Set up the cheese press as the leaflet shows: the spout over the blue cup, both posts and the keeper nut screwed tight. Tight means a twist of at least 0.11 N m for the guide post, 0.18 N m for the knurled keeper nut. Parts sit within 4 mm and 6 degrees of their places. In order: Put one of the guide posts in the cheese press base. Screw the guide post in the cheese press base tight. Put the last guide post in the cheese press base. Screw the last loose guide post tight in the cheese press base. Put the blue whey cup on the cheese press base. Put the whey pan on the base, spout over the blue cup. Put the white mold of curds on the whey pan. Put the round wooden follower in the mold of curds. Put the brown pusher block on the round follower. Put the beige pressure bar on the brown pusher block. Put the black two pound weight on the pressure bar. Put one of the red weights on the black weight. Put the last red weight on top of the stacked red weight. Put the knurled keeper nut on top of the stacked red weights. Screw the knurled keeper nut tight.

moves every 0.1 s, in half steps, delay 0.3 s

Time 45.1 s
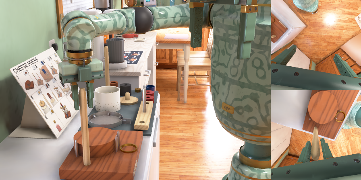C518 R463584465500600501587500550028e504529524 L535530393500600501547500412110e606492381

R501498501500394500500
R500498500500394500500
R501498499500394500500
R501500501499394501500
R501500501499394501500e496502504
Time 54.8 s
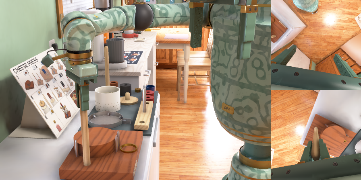C518 R463584465499600501460499591019e504526524 L535530393500600501547500412110e606492381

R503498500499616499500
R504498499500614500500
R504498499500614500500
R504498499499614499500
R503498500500614497500
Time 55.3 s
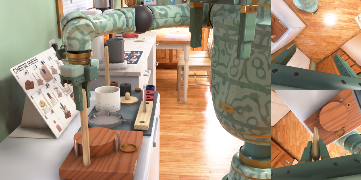C518 R463584465499600501559500581019e504528524 L535530393500600501547500412110e606492381

R501498499500614497500
R503498500501614499500
R503498500501616499500
R503498500500610497500
R504498501499570499500
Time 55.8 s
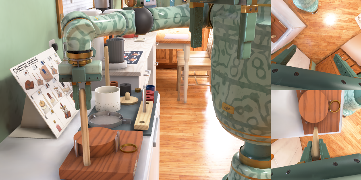C518 R463584465500600500600500490019e504530524 L535530393500600501547500412110e606492381

hold
hold
hold
R503498500501500499525
hold
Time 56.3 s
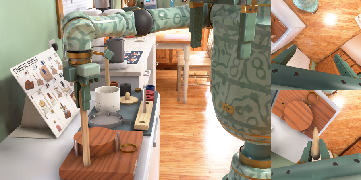C518 R463584465499600500568501427019e504531524 L535530393500600501547500412110e606492381

R501498501
hold
R500496503
R501476501499494499500e500496503
R504450504497488500500
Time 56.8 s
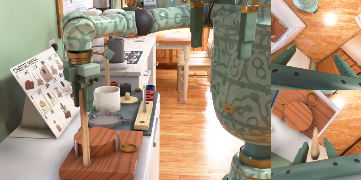C518 R463584465500600501568501427044e505531523 L536530393500600501547500412110e606492381

R515428519499478501500
R526422539501468501500
R533444568500470500500
R532474594500478500500
R524494611501486499500
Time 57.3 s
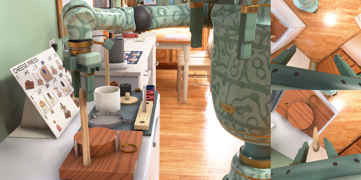C518 R464575466500600500574500433044e503527527 L535530392500600501547500412110e606492381

R512500613501488499500
R507500613500484497500
R505500615501476499500
R504500616501466499500
R501500616501460499500
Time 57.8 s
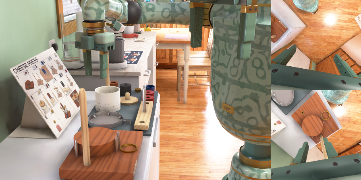C518 R471568489499600500586501448044e495526556 L535530393500600501547500412110e606492381

R499498615501458499500
R498498613501458499500
R497500615501460499500
R498500616501464499500
R498498616503466500500
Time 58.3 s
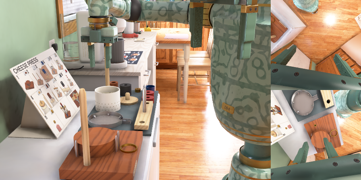C518 R471567519499600499597501476044e499525585 L535530393500600501547500412110e606492381

R497500615503466500500
R497500615501466499500
R497500615501468499500
R497498615500470500500
R497498615501470501500
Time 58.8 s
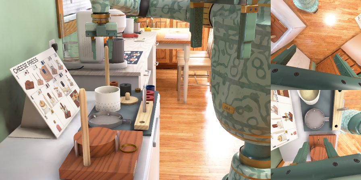C518 R471567549500600500600500509044e511523608 L535530393500600501547500412110e606492381

R495498613501470501500
R495498613503472500500
R495500613501472499500
R495498613501470499500
R495498613501470501500
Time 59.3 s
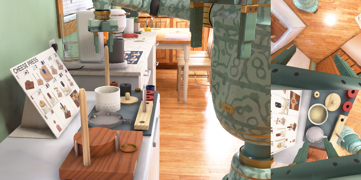C518 R470567579500600499593500537044e526524623 L536530393500600501547500412110e606492381

R495498613501472501500
R495498613503472500500
R497500612503470500500
R495500607501472501500
R497498600501474501500
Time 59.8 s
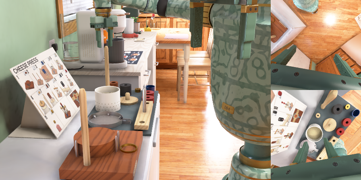C518 R468567608501600499580500560044e536526630 L535530393500600501547500412110e606492381

R497498581501480501500
R498500555503486500500
R498500527
hold
hold
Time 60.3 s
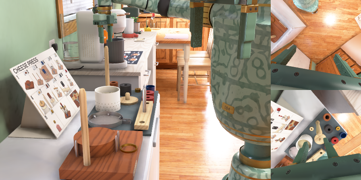C518 R468566635501600499563500578044e538526631 L536530393500600501547500412110e606492381

R500498500500500500500
hold
hold
hold
hold
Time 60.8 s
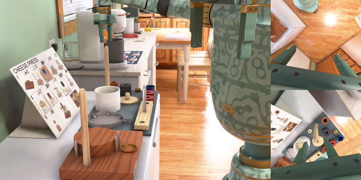C518 R468566638501600500561499579044e537526630 L536530393500600501547500412110e606492381

hold
R499500499
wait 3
R501522501
R500548503501500501500
R500568503
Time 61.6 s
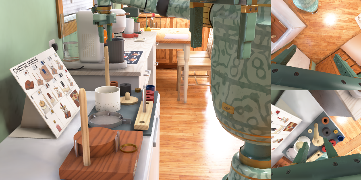C518 R467567638501600500561499579044e537526630 L535530393500600501547500412110e606492381

R500576503
R499566501
R500548500
R501526499
hold
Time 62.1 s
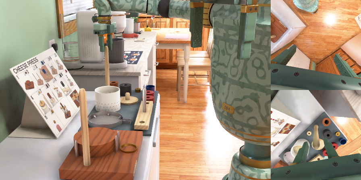C518 R467580639501600501561499579044e538527631 L535530393500600501547500412110e606492381

hold
R500498500
R500498500500500500460
R500498500500500500460
R500500500500500500466
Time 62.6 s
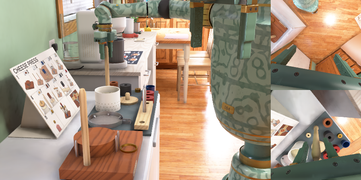C518 R467586639500600501561499579044e539528631 L536530393500600501547500412110e606492381

hold
R500496500
R500478500500496500500
R501456499500490500500
R503434492500464500500
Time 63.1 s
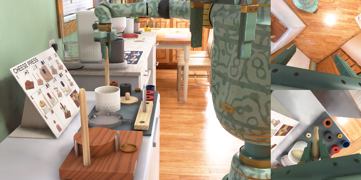C518 R467586639500600501561499579019e539528631 L536530393500600501547500412110e606492381

R502418482500436500500
R501414458501420501500
R501420435501414501500
R504438429500408500500
R504460432499402499500
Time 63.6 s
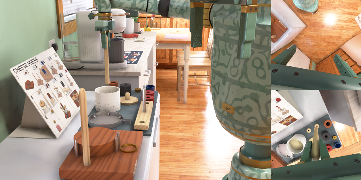C518 R467571636500600501532499595019e539526631 L536530393500600501547500412110e606492381

R501474426500400500500
R501480415500400500500
R503486402500402500500
R505490393500404500500
R506498388500406500500
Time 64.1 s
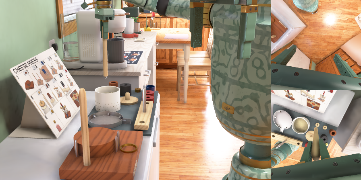C518 R467559617499600501449498586019e536525630 L535530393500600501547500412110e606492381

R505502387499406499500
R505508387499406499500e459492472
R503512388500408500500e455490468
R503516388500406500500
R505520387500404500500
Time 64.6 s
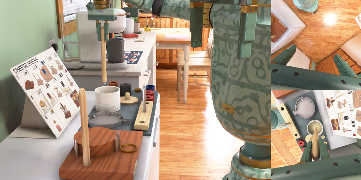C518 R468558589499600500401499515019e528525625 L535530393500600501547500412110e606492381

R503522388500404500500
R503526391500406500500
R505530393500406500500
R505534393500406500500
R503536391500408500500
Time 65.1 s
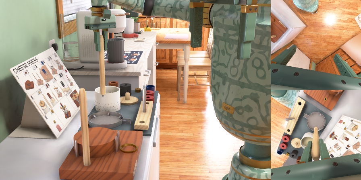C518 R469563559500600500424500435019e516523614 L535530393500600501547500412110e606492381

R503536394500410500500
R503534397500412503500
R503532405500416503500
R503526425500434500500
R499518448500456500500
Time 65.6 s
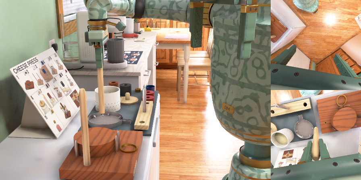C518 R470572531500600501499501400019e504524596 L535530393500600501547500412110e606492381

R500510475499478501500
R500502492
hold
R501498501500500500500
hold
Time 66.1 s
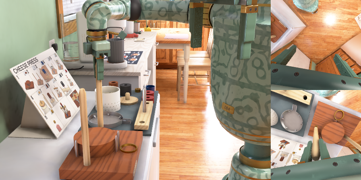C518 R470578517499600501542501409019e498524583 L535530393500600501547500412110e606492381

hold
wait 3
R501510501500500497500
R501518501
R503522500500500497500
R503518500
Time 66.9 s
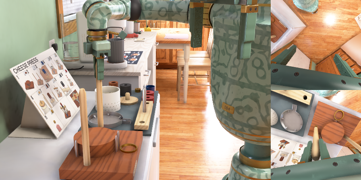C518 R470577517499600501542501409019e498524583 L535530393500600501547500412110e606492381

R501516501
R501514501
R500508500
hold
hold
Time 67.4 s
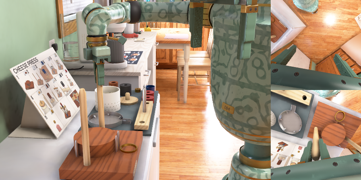C518 R470583517501600501542500409019e498527583 L535530393500600501547500412110e606492381

hold
R497502500500546500500
R497504500500592500500
R497504500500612500500e501528501
R497504500500612500500
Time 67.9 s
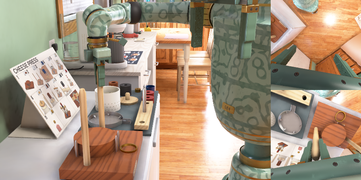C518 R471583517501600501539500408019e498527583 L536530393500600501547500412110e606492381

R499504501501614501500
R497504503501614501500
R497504503501614499500
R497504503501614499500e501528496
R497504503501614499500
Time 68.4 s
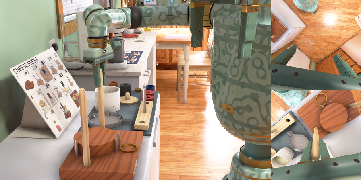C518 R471583517501600501444501417019e498532583 L536530393500600501547500412110e606492381

R499504501501614499500
R499504501501616499500
R500504503501614499500
R500504503501614499500e501508499
R500504503501614499500e500500500
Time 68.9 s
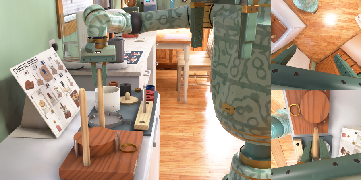C518 R470583517501600501400501505019e499538582 L536530393500600501547500412110e606492381

R500504503501614499500e500498500
R500504503501614499500e500500500
R500504503501614499500e500502500
R500504503501614499500e500502500
R501504501501614499500e500502500
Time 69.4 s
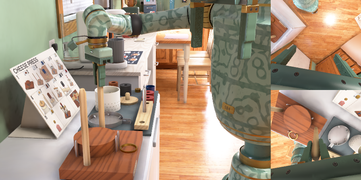C518 R470583517501600501453500588019e499540581 L536530393500600501547500412110e606492381

R501504501501614499500e500502500
R501504501501614499500e500502500
R500504500501614499500e500500500
R500504500501614499500
R500504500501614499500e500502497
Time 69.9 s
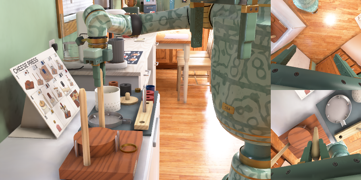C518 R470583517500600501551499586019e499540582 L536530393500600501547500412110e606492381

R500504500501614499500e500498500
R500504500501614499500e500498500
R499504501501612499500e500500500
R499504501501612499500
R499504501501614499500
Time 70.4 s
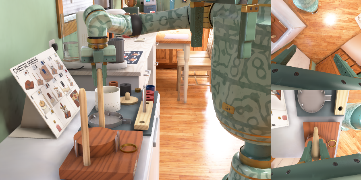C518 R470583517500600501600500500019e499540581 L536530393500600501547500412110e606492381

R499504501500608497500
R499504501500570497500
hold
hold
hold
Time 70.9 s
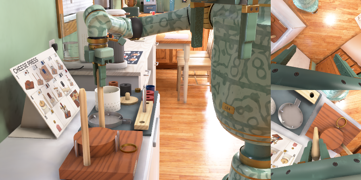C518 R471584517501600501557500418019e499543581 L536530393500600501547500412110e606492381

R499502501500500500514
R500500500500494500509
R500498500499456499500
R501496499499416499500
R503498500500396500500
R501498501500392500500
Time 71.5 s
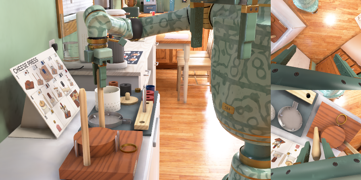C518 R470584517500600501554501416032e499544581 L535530393500600501547500412110e606492381

R500498500499392499500
R500498500499392499500
R501500501499392501500
R501498501499390501500
R500498500500390500500
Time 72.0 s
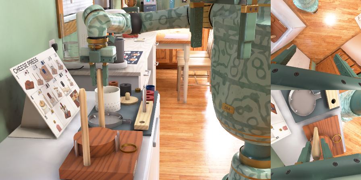C518 R470583517501600501599499488028e499538582 L535530393500600501547500412110e606492381

R500498500500392500500
R501500499499392499500
R500498500497392500500
R501498501499392501500
R501498501499392501500
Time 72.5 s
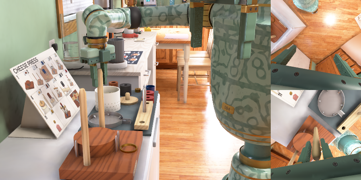C518 R470583517501600501564498577028e498532582 L535530393500600501547500412110e606492381

R500500500500392500500
R500500500500392500500
R500498500500392500500
R501498501499392499500
R501498501499392499500
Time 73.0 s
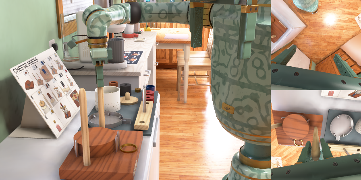C518 R470584517501600501471499596028e498527583 L535530393500600501547500412110e606492381

R500498500497390500500
R501500499499390501500
R501500499500392500500
R500498500500392500500
R501498501499392499500
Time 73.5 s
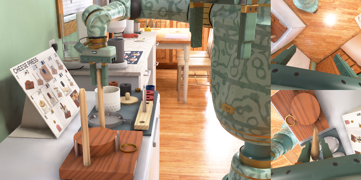C518 R470583517501600501404501528028e498522583 L535530393500600501547500412110e606492381

R501500501499392499500
R500498500500392500500
R500498500500390500500
R503498500500390500500
R501500501499392499500
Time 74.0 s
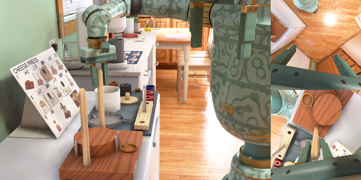C518 R470584517501600501424501435028e499519582 L535530393500600501547500412110e606492381

R500500500499392499500
R500498500500392500500
R500498500500398500500
R501500501500434500500
R501500501
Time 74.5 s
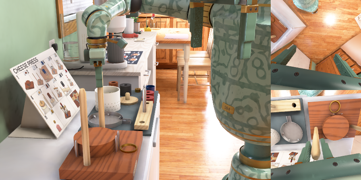C518 R470583517501600501513500401028e499516581 L535530393500600501547500412110e606492381

hold
hold
R503498500500500500472
R504498501500508500500
R504498501500544500500
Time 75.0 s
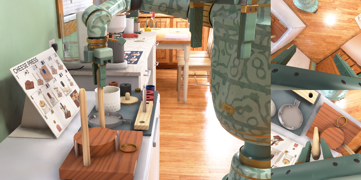C518 R470584517501600501558500419028e499514581 L535530393500600501547500412110e606492381

R504498501500584500500
R504498501500604500500
R504498501500608500500
R504498501500608500500
R504498501501610501500
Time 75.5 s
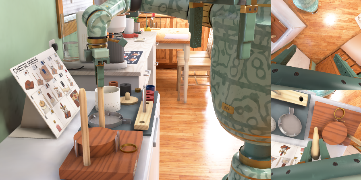C518 R470584517501600501522501403019e499515581 L535530393501600501547500412110e606492381

R503498500501610501500
R503498500503610500500
R503498500501608499500
R503498500501608499500
R503498500501608499500
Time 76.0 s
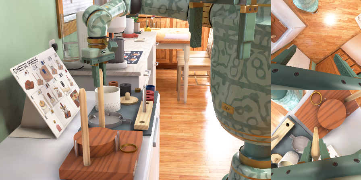C518 R470584517501600500431501428019e499518582 L535530393500600501547500412110e606492381

R503498500501608499500
R503498500501608499500
R503498500501608499500
R503498500501608499500
R503498500501608499500
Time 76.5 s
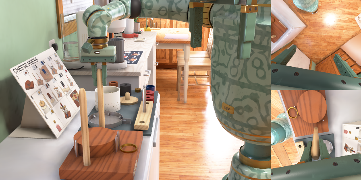C518 R471584517501600500402501518019e499522583 L535530393500600501547500412110e606492381

R501498501501608499500
R501498501501608499500
R501498501501608499500
R501498501501608499500
R501498501501608499500
